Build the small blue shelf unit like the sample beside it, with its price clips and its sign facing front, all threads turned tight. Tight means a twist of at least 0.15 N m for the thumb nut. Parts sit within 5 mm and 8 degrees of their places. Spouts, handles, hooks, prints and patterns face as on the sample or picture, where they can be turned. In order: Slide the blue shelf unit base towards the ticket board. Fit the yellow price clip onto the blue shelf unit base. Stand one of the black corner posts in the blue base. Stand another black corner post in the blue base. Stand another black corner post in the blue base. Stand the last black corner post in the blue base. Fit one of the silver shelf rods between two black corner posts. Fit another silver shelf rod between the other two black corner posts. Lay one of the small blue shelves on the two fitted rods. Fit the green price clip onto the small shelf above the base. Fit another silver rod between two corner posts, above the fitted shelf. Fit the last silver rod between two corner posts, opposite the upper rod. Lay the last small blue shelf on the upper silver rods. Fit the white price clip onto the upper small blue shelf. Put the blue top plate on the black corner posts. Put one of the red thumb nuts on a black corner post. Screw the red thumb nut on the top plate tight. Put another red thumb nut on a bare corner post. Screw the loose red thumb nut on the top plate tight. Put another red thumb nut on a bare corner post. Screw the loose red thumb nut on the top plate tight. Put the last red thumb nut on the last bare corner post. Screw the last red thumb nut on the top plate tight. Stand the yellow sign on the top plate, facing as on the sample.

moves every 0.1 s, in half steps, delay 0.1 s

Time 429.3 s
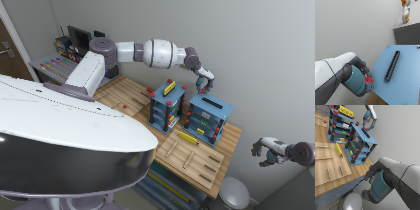C542 R635674356500600500497500600031t522532653i533584654m509583654e623595220 L583655463502600499404502472017t525462653i533423654m508427654e445590437

L499498496502524500500
L501498496500536500500t490480493m501510496
L501498496500542500500
L499498494500530500500t488480493i499513496
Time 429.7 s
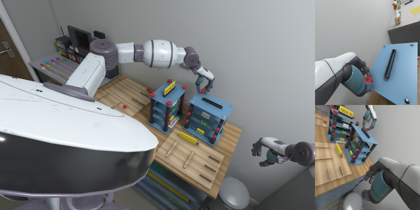C542 R635674356500600500497500600031t522532653i533584654m509583654e623595220 L583655463502600500401502485017t526462653i533422655m508427654e446593437

Lt498481494m500507497
hold
Lt506483495i498515495m499506497
Lt509485497i497515496m499506498
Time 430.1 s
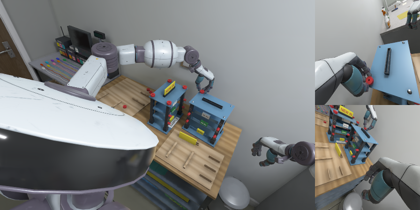C542 R635674357500600500497500600031t522532653i533584654m509583654e623595220 L583655463502600500400502498008t510456650i534424654m509432652e447596437

Lt510485497
Lt511483496i497515495m500505498
L499500494t512481496i497516495m500505498
hold
Lt513481495i497517494
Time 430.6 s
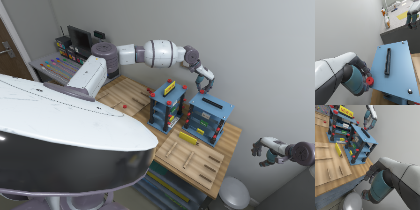C542 R635674356500600500497500600031t522532653i533584654m509583654e623595220 L583655463502600500400502498007t511457652i533425655m509435652e447596437

L499500494t510485497i498513496m500503499
L499490494t503495499i500505499m500501500
L499478494t500501500i500500499m500499500
L501468494i500499500m500499500
L501466496t500501500m500498500
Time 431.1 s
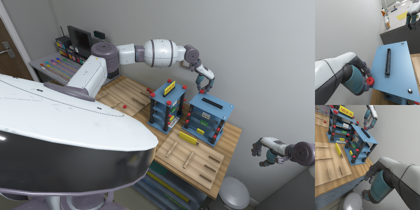C542 R635674357500600500497500600031t522532653i533584654m509583654e623595220 L583653463502600500400502498007t511457652i534425655m509435652e447595437

L499482498t502504500i500497500m500494500
Lt506507501i500495500m500488502
Lt508510501i500492499m500485502
Lt507509501i500492500m500486502
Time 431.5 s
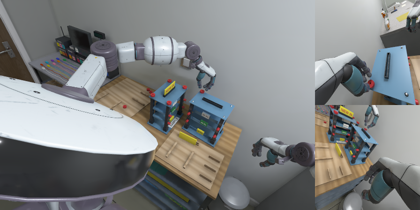C542 R635674356500600500497500600031t522532653i533584654m509583654e623595220 L583648462502600500400502498014t513460652i534422655m509429652e447594437

Li500495500
L500498500t502503500
hold
Lt501501500
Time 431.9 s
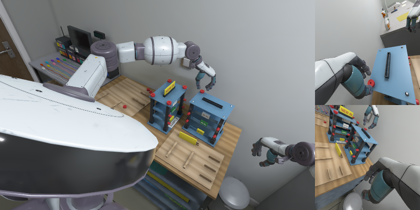C542 R635674356500600500497500600031t522532653i533584654m509583654e623595220 L583648462502600500400502498033t520469653i534415655m509415654e447594437

hold
hold
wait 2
L500500500500484500500e494480499
L500500500500464500500
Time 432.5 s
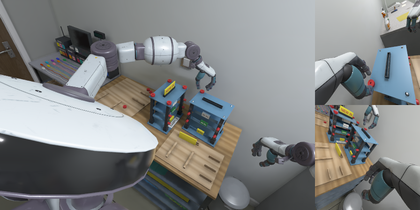C542 R635674356500600500497500600031t522532653i533584654m509583654e623595220 L583648462502600500400502497034t521470653i534415655m509415654e447594437

L499498498500448500500
L499500498500440500500
L500498498500434500500e507470496
L502500499500430500500e515508499
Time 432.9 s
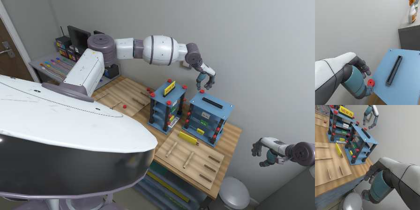C542 R635674356500600500497500600031t522532653i533584654m509583654e623595220 L583648462502600499409501459034t521470653i534415655m509415654e445586436

L504502499500426500500e522544503
L502502500500418500500
L502502500502410500500
L502496499502404500500
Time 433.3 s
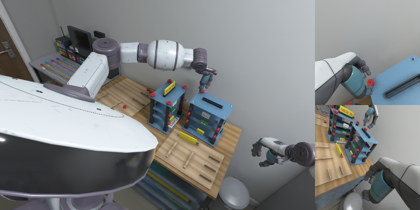C542 R635674356500600500497500600031t522532653i533584654m509583654e623595220 L583649462503600499446500416034t521470653i534415655m509415654e450590436

L502498499501402502500
L502502499501430504500e575492479
L502502499501470504500
hold
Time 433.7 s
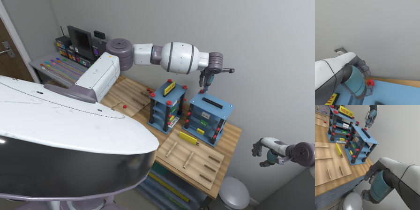C542 R635674356500600500497500600031t522532653i533584654m509583654e623595220 L584649462503600500500500400034t521470653i534415655m509415654e466589433

hold
L496498499500500500500
hold
hold
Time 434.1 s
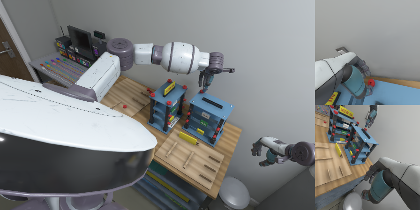C542 R635674356500600500497500600031t522532653i533584654m509583654e623595220 L583648462503600500501500400034t521470653i534415655m509415654e467588432

hold
hold
hold
hold
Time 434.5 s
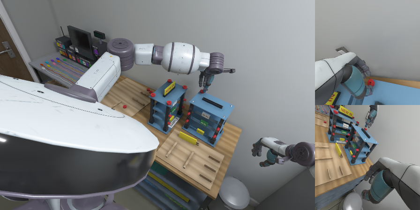C542 R635674356500600500497500600031t522532653i533584654m509583654e623595220 L584649462502600500501500400034t521470653i534415655m509415654e467588432

L500510502
L500522502
L500530502
L500526502
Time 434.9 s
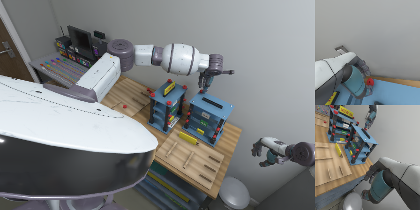C542 R635674356500600500497500600031t522532653i533584654m509583654e623595220 L583652462502600500501500400034t521470653i534415655m509415654e467590432

L500514502
hold
hold
L500500500
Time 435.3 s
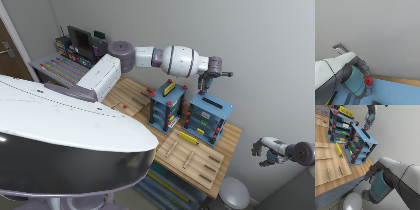C542 R635674356500600500497500600031t522532653i533584654m509583654e623595220 L583654462502600500501500400034t521470653i534415655m509415654e467591433

hold
hold
L500502500
L500502500
hold
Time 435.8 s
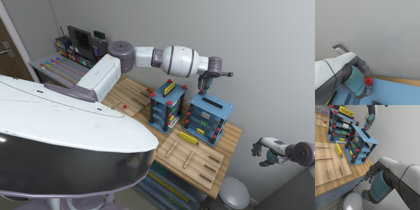C542 R635674356500600500497500600031t522532653i533584654m509583654e623595220 L583654462502600500501500400034t521470653i534415655m509415654e467591433

hold
L500502500t500497500i500504500m500503500
L500506500t500496500i500506500m500505500
L500506500
L500504500t500497500i500506500m500505500
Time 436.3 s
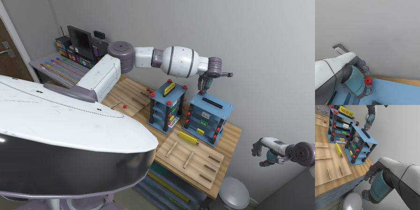C542 R635674356500600500497500600031t522532653i533584654m509583654e623595220 L583655462502600500501500400030t521468653i534418655m509417654e467592433

L500502500t500497500i500506500m500505500
L500502500i500506500m500505500
Lt500502500i500501499m500505500
L500502500500502500500m500502500
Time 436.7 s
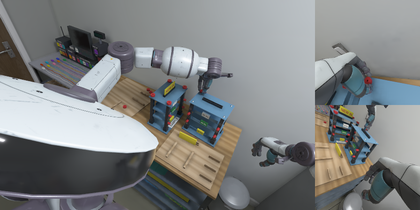C542 R635674356500600500497500600031t522532653i533584654m509583654e623595220 L583655462502600500501500400022t521465653i534423655m509423655e467592433

L500502500500518500500t501491498i499506498m500503498
L500500500500538500500t502482496i498511498m500506497e465496510
L498500500500560500500t502481496i498511498m500507497
L498500500500572500500t501481495i498511497m500508497
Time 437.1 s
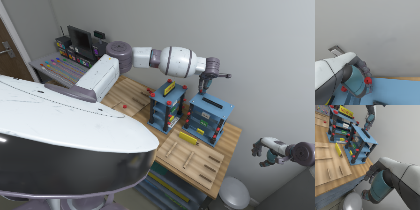C542 R635674356500600500497500600031t522532653i533584654m509583654e623595220 L583656463502600500488500401018t522464653i534425655m509425654e463592434

L498500500500550498500t499481494i498513495m500509496e452504511
L500500500500520498500t496480493i498514495
hold
Lt493480493m500506497
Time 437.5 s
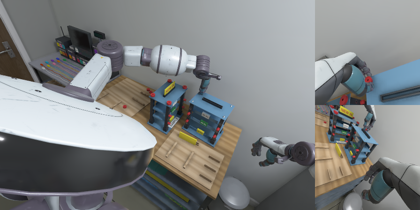C542 R635674357500600500497500600031t522532653i533584654m509583654e623595220 L583656463502600500455501411016t528462653i534424655m508428653e454592436

hold
Lt492480494
hold
hold
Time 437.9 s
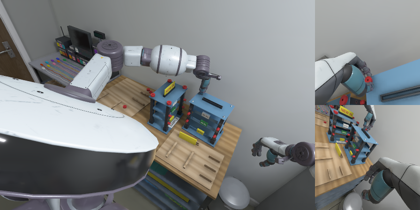C542 R635674356500600500497500600031t522532653i533584654m509583654e623595220 L583656463502600500455501411016t527462653i535425655m508427653e454593436

Lt491480493
hold
Lt494486496i498511497m500504498
Lt498495499i499504499m500502499
Lt501500500i500499500m500499500
L502500499t500501500
Li500499500m500499500
Lt499501500m500499500
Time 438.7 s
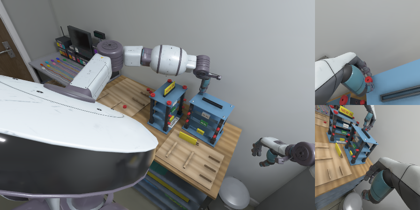C542 R635674356500600500497500600031t522532653i533584654m509583654e623595220 L583656463502600500455501411019t528464653i535423655m508426654e454593436

Lt499503500i500497500m500497500
Lt497507500i499492499m501490500
Lt495508500i499492499m501488500
Lt495505500i499495499m501489500
Lt496502500i500499500m501497501
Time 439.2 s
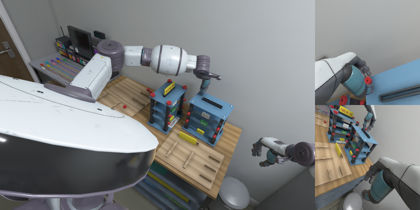C542 R635674356500600500497500600031t522532653i533584654m509583654e623595220 L583656462502600500454501411032t525470653i534416655m509418654e454593436

Lt497501500m500501501
Lt497500500
hold
hold
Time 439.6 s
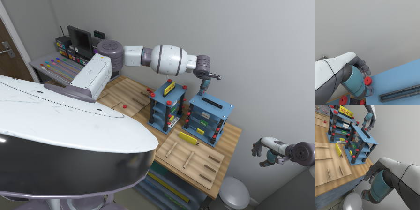C542 R635674356500600500497500600031t522532653i533584654m509583654e623595220 L583655462502600500454501411037t521472653i534415655m509415655e454593436

L500470500t500498500
L491440502500498500500t501497500
L459430507500488500500t501498500
L423448510500478500500e448470504
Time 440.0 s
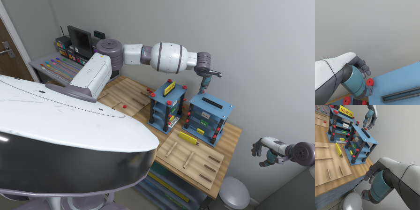C542 R635674356500600500497500600031t522532653i533584654m509583654e623595220 L583649463502600500455501411035t520470653i534415655m509415655e453590436

L402460516500472500500e429478506
L393468518498468501500e429482504
L391476519498466501500e425490503
L394474520500466502500e426492501
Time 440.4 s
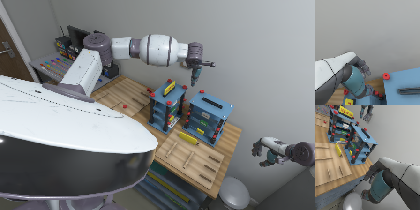C542 R635674356500600500497500600031t522532653i533584654m509583654e623595220 L564640465503600500473501404034t521469653i534415655m509415655e439586437

L393478518500466502500e431490498
L391484517500466502500
L389496519500466502500
L389512519498466501500
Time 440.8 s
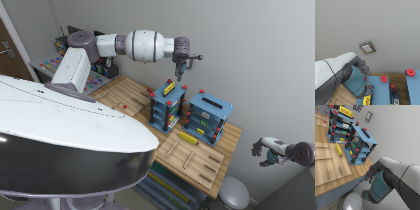C542 R635674356500600501497499600031t522532653i533584654m509583654e623595220 L541635469503600501498501400034t521469653i534415655m509415655e423584436

L391526519498466501500e432514492
L395536518499468504500e434516490
L399546517499470504500e441520490
L404560516500470502500
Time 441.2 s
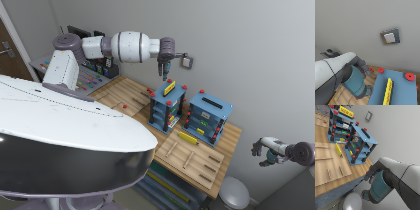C542 R635674356500600501497499600031t522532653i533584654m509583654e623595220 L518639473503600501522500402034t521469653i534415655m509415655e408588435

L408564515500470502500
L412568514500472502500
L415574512500474502500
L419578513500476502500e454522485
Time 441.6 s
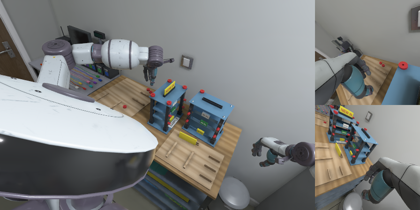C542 R635674356500600501497500600031t522532653i533584654m509583654e623595220 L498652476502600501542500409034t521469653i534415655m509415655e395594432

L423580512500478500500
L427580511500478500500
L425586511500476502500
L427582513500476500500
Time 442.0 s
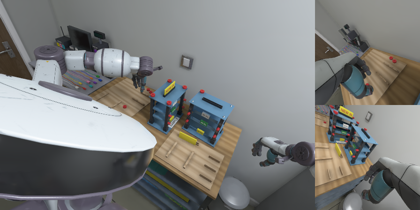C542 R635674356500600500497500600031t522532653i533584654m509583654e623594221 L481670479501600501557500418034t521469653i534415655m509415655e385600429

L427582513500478500500
L425584511500478500500
L427584511500478500500
L434584511500480502500e487510495
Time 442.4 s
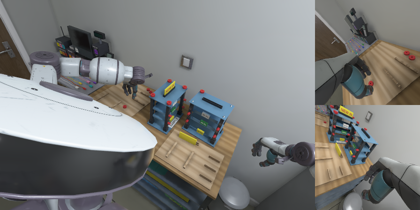C542 R635674356500600500497500600031t522532653i533584654m509583654e623594220 L465688481501600501571499429034t521469653i534415655m509415655e379605426

L449578508500484502500
L468564505500490500500
L485534503
hold
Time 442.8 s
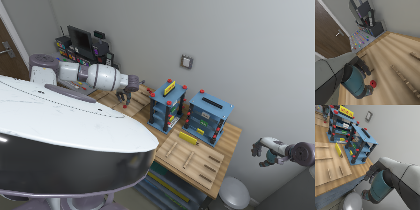C542 R635674356500600501497499600031t522532653i533584654m509583654e623595220 L454704483501600500579499438034t521469653i534415655m509415655e377608425

hold
hold
hold
hold
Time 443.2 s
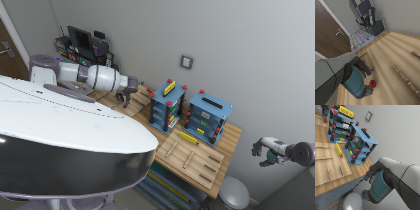C542 R635674356500600500497500600031t522532653i533584654m509583654e623595220 L453706483501600500579499438034t521469653i534415655m509415655e377608425

hold
L501522502
L501544502
L501550502
L502540500
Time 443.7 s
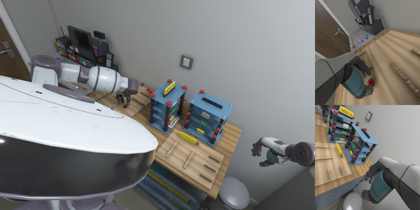C542 R635674356500600500497500600031t522532653i533584654m509583654e623595220 L454710483501600500579499438034t521469653i534415655m509415655e379609426

L500520500
L498506500
hold
hold
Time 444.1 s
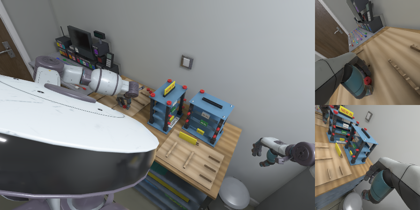C542 R635674356500600500497500600031t522532653i533584654m509583654e623595220 L454715484501600500579499438034t521469653i534415655m509415655e380611426

Lt500499500i500502500m500502500
Lt500495500i500505500m500505500
hold
Li500505500m500505500
Lt500495500i500505500m500505500
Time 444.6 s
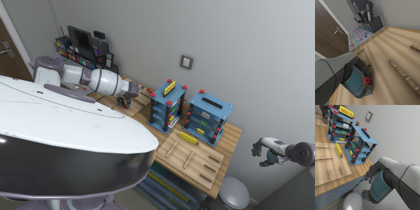C542 R635674356500600500497500600031t522532653i533584654m509583654e623595220 L454715484501600500579499438028t521468653i534419655m509419655e380611426

Lt500495500i500505500m500505500
Lt500495500i500505500m500505500
Lt500499500m500500499
Lt501493498i499502499m500502498
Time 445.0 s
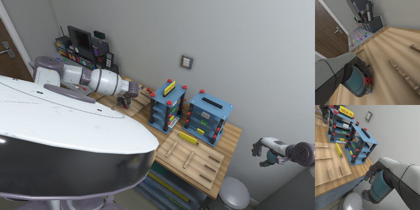C542 R635674356500600500497500600031t522532653i533584654m509583654e623595220 L454715484502600500579499438022t521466654i534424655m509423655e380611426

Lt501487497i499504498m500505498
Lt502483496i498506498m500507498
L500496500
L500486500t501484496i499507498m500507497
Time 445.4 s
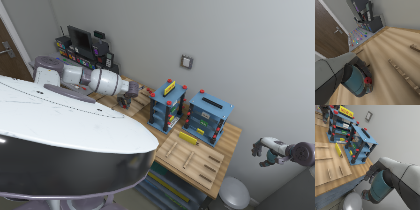C542 R635674356500600500497500600031t522532653i533584654m509583654e623595220 L454715484501600500579499438020t521465653i534424654m509424654e380611426

L500476502t501485496i499508497
L500468500
L500464498
L500464500
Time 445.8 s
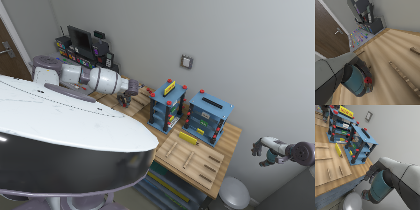C542 R635674356500600500497500600031t522532653i533584654m509583654e623595220 L454711484501600500579499438019t522464653i534424654m509424654e378610426

L500476502
hold
L500500500
hold
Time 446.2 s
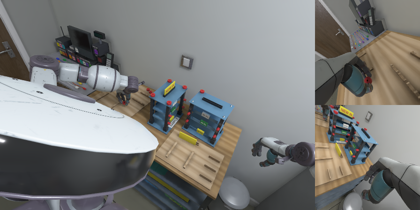C542 R635674356500600500497500600031t522532653i533584654m509583654e623595220 L454705484501600500579499438019t522464653i534424654m509424654e377609425

hold
hold
hold
L511478480500498500500e500490500
L522452460500496500500e500484500
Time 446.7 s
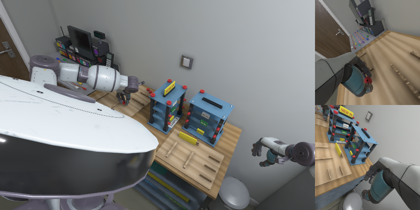C542 R635674356500600500497500600031t522532653i533584654m509583654e623595220 L454705483501600500579499439019t522464653i534424654m509424654e377609425

L530432445502496500500
L533428438500494502500
L538422437498494501500
L542422438498494501500
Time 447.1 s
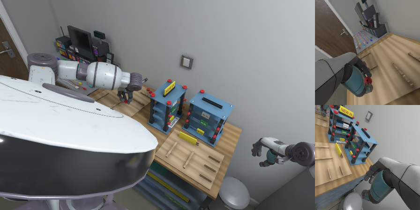C542 R635674356500600500497500600031t522532653i533584654m509583654e623595220 L460691472501600501581500441019t522464653i534424654m509424654e376606425

L544424438498494500500
L545424441498492500500e534478514
L547426441498492501500e541474518
L550426444500494502500e549466520
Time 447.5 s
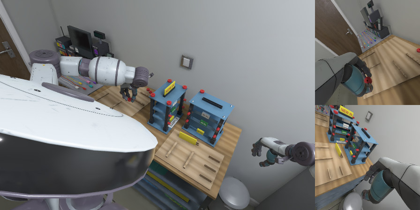C542 R635674356500600500497500600031t522532653i533584654m509583654e623595220 L469674459502600501584499446019t522464653i534424654m509424654e380603427

L547438452498494501500e551452518
L545442459498494500500e550436514
L542446463498492501500e551432512
L551440461500492502500e563424511
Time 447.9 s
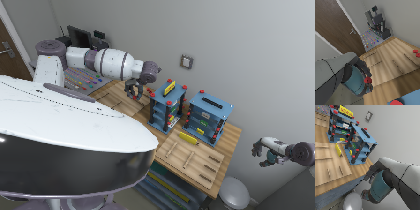C542 R635674356500600500497500600031t522532653i533584654m509583654e623595220 L479662448501600501586499449019t522464653i534424654m509424654e390593430

L562434455500492500500e576416508
L574434456498490500500e587406504
Re500494502 L580438459498488501500e596404496
L586442467498488501500e604400488
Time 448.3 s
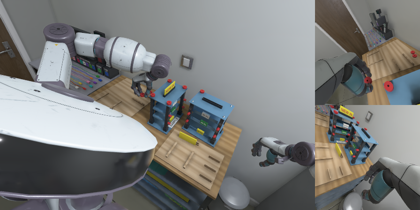C542 R635674356500600500497500600031t522532653i533584654m509583654e623595220 L493648439501600501590499456019t522464653i534424654m509424654e405576432

L589450472500488500500e602424487
L596452478500490500500e603430482
L599462481498490500500e608436477
L602474487498488500500e608456479
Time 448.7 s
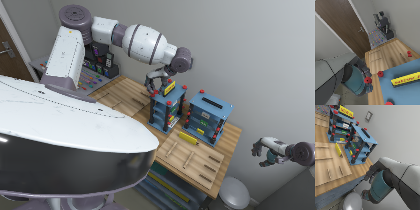C542 R635674356500600500497500600031t522532653i533584654m509583654e623594220 L513638433501600500593500463019t522464653i534424654m509424654e427558429

L604488494500490500500e609464475
L606502503500492500500e616472470
L606510511500492498500e611490473
L601522516500492498500e604512480
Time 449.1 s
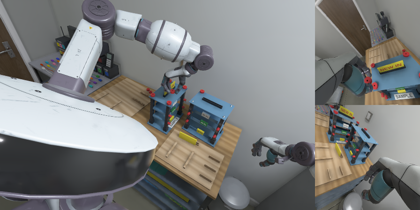C542 R635674356500600500497500600031t522532653i533584654m509583654e623594221 L535636433500600500595500470019t522464653i534424654m509424654e452549423

L598532521500492498500
L597536525502494499500
L591540524502494499500t500485496i499507499
L572544517
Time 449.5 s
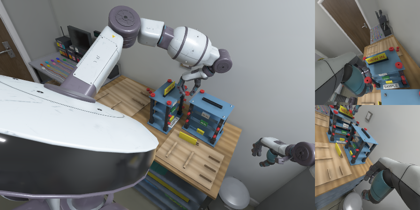C542 R635674356500600500497500600031t522532653i533584654m509583654e623594220 L556642437500600500597500476019t522464653i534424654m509424654e475555419

L549544512500498498500
L523528508
hold
hold
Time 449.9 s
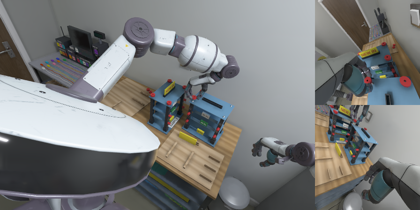C542 R635674356500600500497500600031t522532653i533584654m509583654e623594220 L566650439500600499597500478019t521464653i534424655m509424654e487563417

L496500499
hold
hold
hold
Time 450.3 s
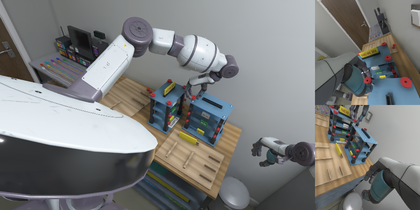C542 R635674356500600500497500600031t522532653i533584654m509583654e623594220 L565650439501600500597499477019t521464653i534424655m509424654e486563417

hold
hold
hold
hold
L500504502500500492500
